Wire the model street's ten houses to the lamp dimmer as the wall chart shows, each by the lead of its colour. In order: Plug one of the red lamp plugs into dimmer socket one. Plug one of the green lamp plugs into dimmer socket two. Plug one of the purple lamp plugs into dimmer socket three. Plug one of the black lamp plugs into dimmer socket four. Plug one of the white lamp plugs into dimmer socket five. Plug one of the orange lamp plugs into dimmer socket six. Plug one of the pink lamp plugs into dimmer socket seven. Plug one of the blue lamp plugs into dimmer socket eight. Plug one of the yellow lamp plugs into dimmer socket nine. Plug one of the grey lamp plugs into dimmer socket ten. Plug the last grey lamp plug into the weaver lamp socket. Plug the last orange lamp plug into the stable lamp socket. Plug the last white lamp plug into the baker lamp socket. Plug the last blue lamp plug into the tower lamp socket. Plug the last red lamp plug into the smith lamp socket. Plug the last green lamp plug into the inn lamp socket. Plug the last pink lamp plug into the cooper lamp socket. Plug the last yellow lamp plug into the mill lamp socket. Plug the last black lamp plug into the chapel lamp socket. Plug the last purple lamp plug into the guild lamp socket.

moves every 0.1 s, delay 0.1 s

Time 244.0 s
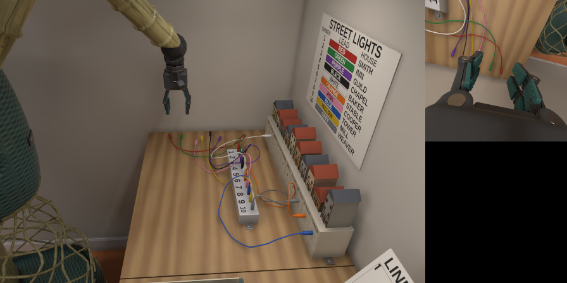C534 R467636510500600502400501490060e418502429

R482550527500488500500
R487559520501490500500
R490559514501492500500
R493553510501495500500
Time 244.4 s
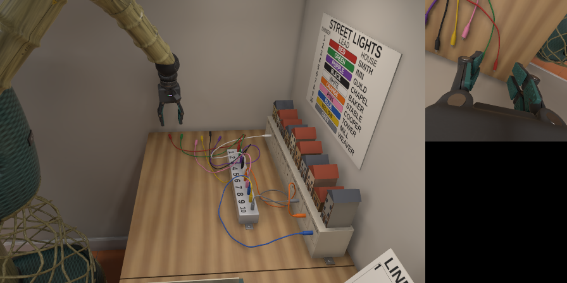C534 R460660520500600501403500474060e425515443

R497538506
R499522502501499500500
R500509500
hold
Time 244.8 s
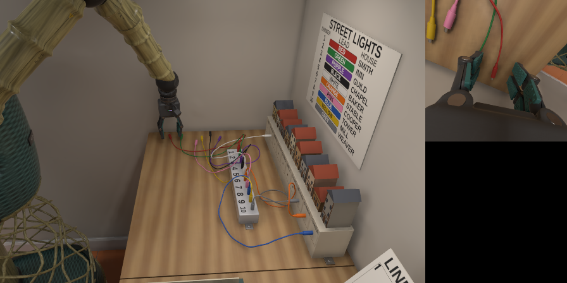C534 R459671521499600502404500472060e428521448

hold
R500500500
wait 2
R500500499
R501500499
